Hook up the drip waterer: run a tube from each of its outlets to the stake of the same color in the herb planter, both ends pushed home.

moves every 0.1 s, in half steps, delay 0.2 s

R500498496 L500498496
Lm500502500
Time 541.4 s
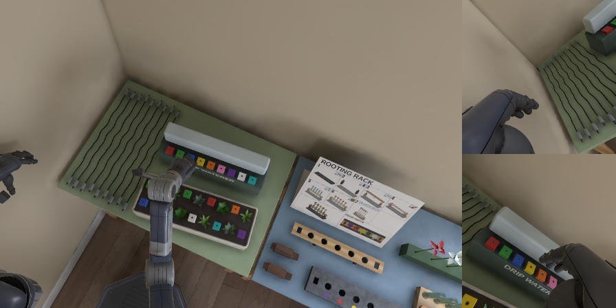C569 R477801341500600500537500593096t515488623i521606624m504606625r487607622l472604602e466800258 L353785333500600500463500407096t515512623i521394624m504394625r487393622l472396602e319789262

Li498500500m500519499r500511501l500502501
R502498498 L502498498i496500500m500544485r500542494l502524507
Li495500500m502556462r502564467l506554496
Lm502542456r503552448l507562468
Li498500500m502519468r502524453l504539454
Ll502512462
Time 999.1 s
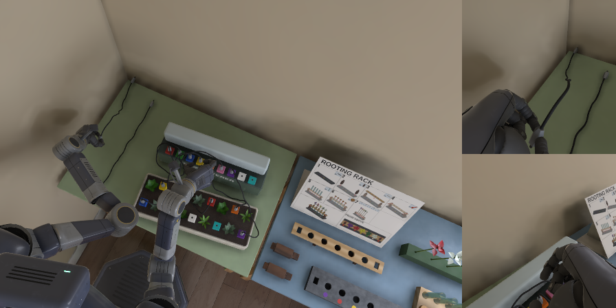C569 R494793351483571569597500524017t517524606i517569608m506543574r490541566l479539560e465819262 L398829386546588509548483414002t519465606i518442608m506455563r490457556l478458550e433794299

L525420510532508483500t500492497i502508495
L523418508533508485500t500494497i502507495e510486497
L522418504533510485500e510486497
L520416500533510485500e506490497
L517416493533508485500e506494495
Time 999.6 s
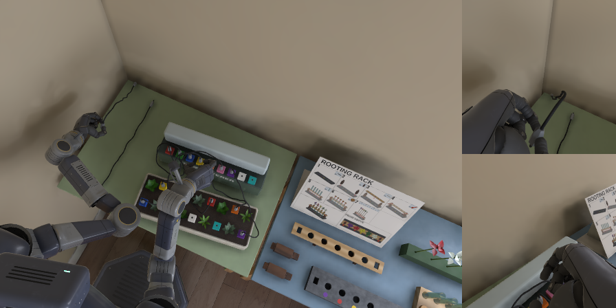C569 R494793351483571569597500524017t517524606i517569608m506543574r490541566l479539560e465819262 L406807391561574529539504408002t519465606i519442607m506455563r490457556l478458550e435791298

L515418489533508487500t500493498e506494495
L511422487531508487500t501491497i501509495
L509430487527506488500t500494498i500507496
L509442489521506492500t501493497
L507452491517504493500t501494497
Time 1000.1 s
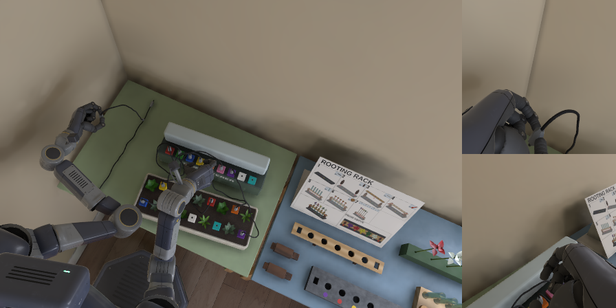C569 R494793351483571569597500524017t517524606i517569608m506543574r490541566l479539560e465819262 L410785390572555543534527410002t518465606i519442607m506455563r490457556l478458550e437789297

R498500498 L504458494512502495500
R488500501500496500500 L502460496508502497500e505484508
R478502504500490500500 L500458496506502497500e505478514
R467506507500484500500 L500452496e507474517
R461506511502480500500 L500442496e504468522
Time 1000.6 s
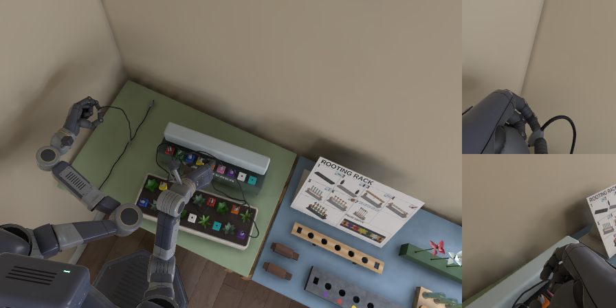C569 R493793351482571568597500526017t517524606i517569608m506543574r490541566l479539560e465819262 L412772389575546547533537413002t518465606i518442607m506455563r490457556l478458550e438787298

R451508514502476502500 L498422498e505456531
R442510517502474502500 L498408498e503444536
R436510519502470500500 L498400498e501440536
R432510520502466500500 L500400498e497436534
R430512522502466502500 L500408496e498440528
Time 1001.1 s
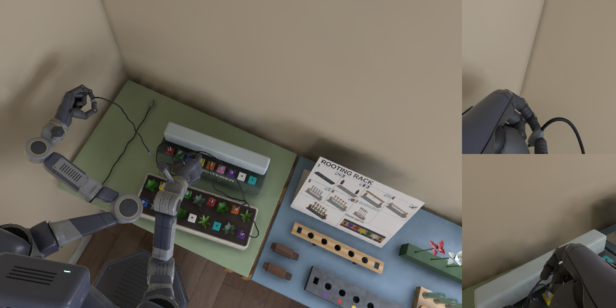C569 R479796356467570564589500546017t517524606i517569608m506543574r490541566l479539560e465820260 L412752388576545548533537413002t518465606i518442607m506455563r490457556l478458550e439776305

R430514522502466502500 L498418496e496446524
R430512522504466502500 L500430498e496458518
R434510520504468502500 L500442498e493464515
R440508517502472502500 L500454498e495468510
R448508516502476500500 L500466496
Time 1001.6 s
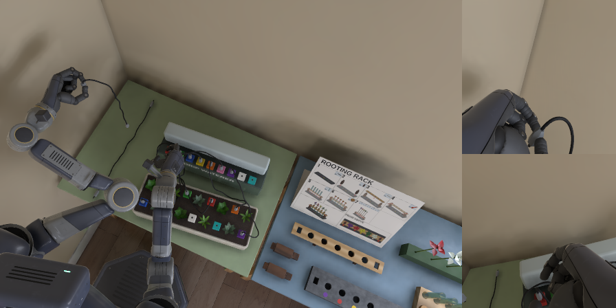C569 R458800362446568549567500574017t517524606i517569608m506543574r490541566l479539560e464820260 L412729389575545547532537413002t518465606i518442607m506455563r490457556l478458550e438759313

R455508512502480500500 L500484496
R463506511502482502500
R471504508500486502500
R480502504500490500500
R488500501
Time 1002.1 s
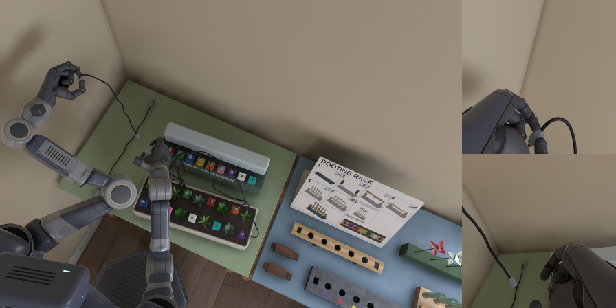C569 R446802366437567540553500585017t517524606i517569608m506543574r490541566l479539560e464819262 L412724389576545548533537413002t518465606i518442607m506455563r490457556l478458550e437755313

hold
hold
hold
hold
hold
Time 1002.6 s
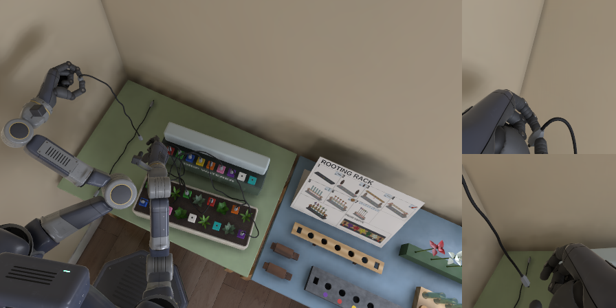C569 R444802366436567538551500586017t517524606i517569608m506543574r490541566l479539560e464819263 L412724388576545548533537413002t518465606i518442607m506455563r490457556l478458550e437755313

hold
hold
hold
R500498498
hold
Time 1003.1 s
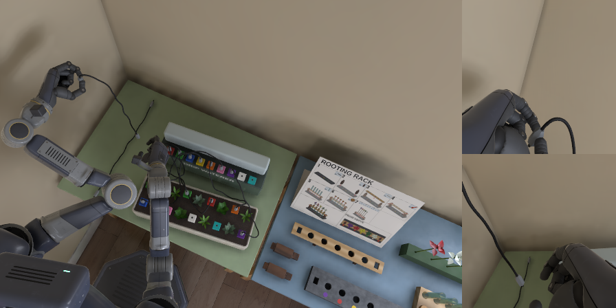C569 R444802366436567538551500586017t517524606i517569608m506543574r490541566l479539560e464819263 L412724389576545548533537413002t518465606i518442607m506455563r490457556l478458550e437756313

hold
hold
hold
hold
hold
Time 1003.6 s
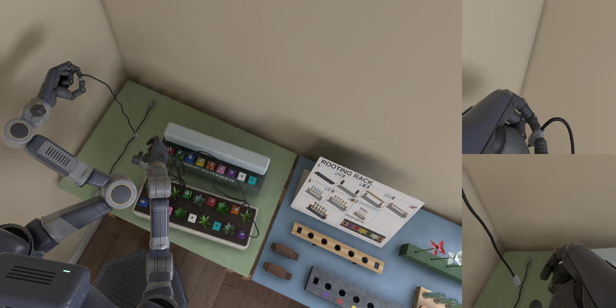C569 R444802366436567538551500586017t517524606i517569608m506543574r490541566l479539560e464819263 L412724389576545548533537413002t518465606i518442607m506455563r490457556l478458550e437756313

hold
hold
hold
hold
hold
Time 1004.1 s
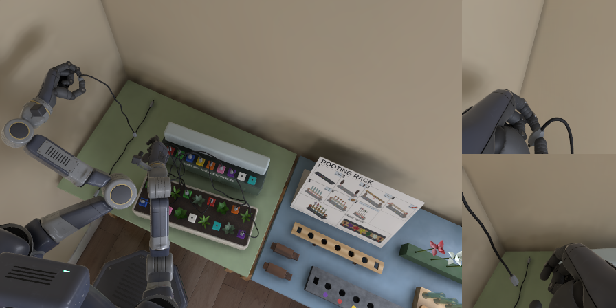C569 R444802366436567538551500586017t517524606i517569608m506543574r490541566l479539560e464819263 L412724389576545548533537413002t518465606i518442607m506455563r490457556l478458550e437755313

hold
hold
hold
hold
hold
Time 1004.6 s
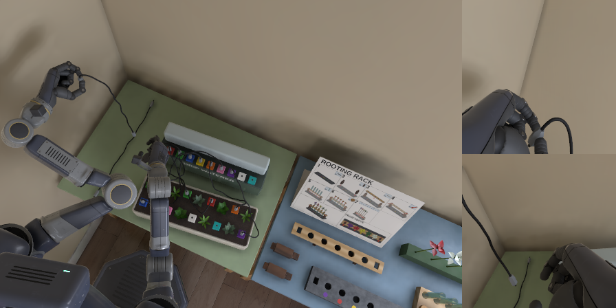C569 R444802366436567538551500586017t517524606i517569608m506543574r490541566l479539560e464819263 L412724389576545548533537413002t518465606i518442607m506455563r490457556l478458550e437755313

hold
hold
hold
hold
hold
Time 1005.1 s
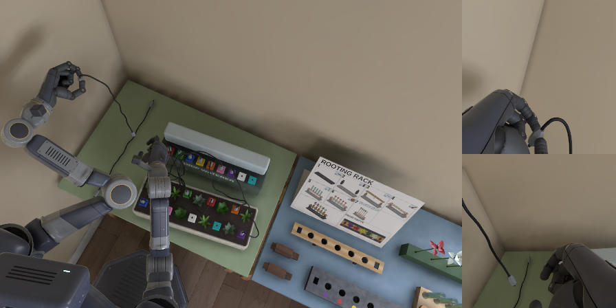C569 R444802366436567538551500586017t517524606i517569608m506543574r490541566l479539560e464819263 L412724389576545548533537413002t518465606i518442607m506455563r490457556l478458550e437755313

R497510508
R494524520
R489536529
R487542535 L500498498
R487548539500500498500
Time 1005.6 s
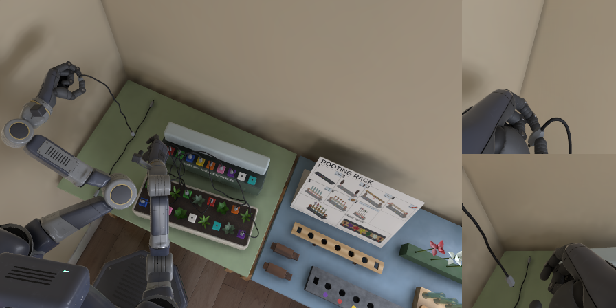C569 R443805369436567538551500586017t517524606i517569608m506543574r490541566l479539560e464819263 L412724388576545548533537413002t518465606i518442607m506455563r490457556l478458550e437756313

R486548541
R485540539500500498500
R481530533
R478518524
R479508516
